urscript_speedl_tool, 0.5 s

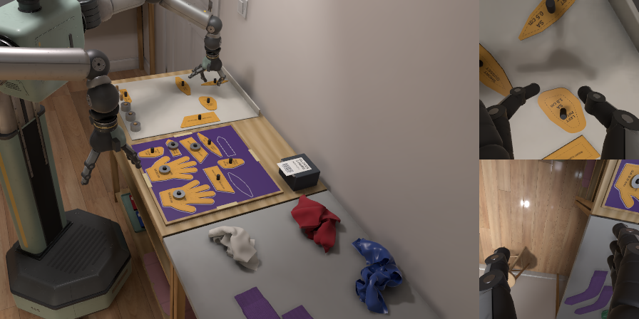R -275 857 964, -1 100 0, 75 0 66, 126, tips 0 -75 145, 23 74 147, 0 74 147, -23 74 147. L -26 1112 1930, 3 98 20, 95 4 -30, 49, tips 0 34 145, 23 -103 129, 0 -33 146, -23 -102 129. Base. Camera 1197, 6 63 77, 100 -10 0

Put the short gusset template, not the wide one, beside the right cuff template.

speedl(in_tool([0.000, 0.000, 0.000, 0.00, 0.00, 0.00]), a=5) # right
rq_move(0) # right
set_thumb([0.000, 0.000, 0.000]) # right
set_index([0.000, 0.000, 0.000]) # right
set_middle([0.000, 0.000, 0.000]) # right
set_ring([0.000, 0.000, 0.000]) # right
speedl(in_tool([0.199, -0.039, 0.075, 0.04, 0.02, -0.06]), a=5) # left
rq_move(156) # left
set_thumb([0.000, 0.000, 0.000]) # left
set_index([0.000, 0.000, 0.000]) # left
set_middle([0.000, 0.000, 0.000]) # left
set_ring([0.000, 0.000, 0.000]) # left
set_base([0.000, 0.000, 0.000])
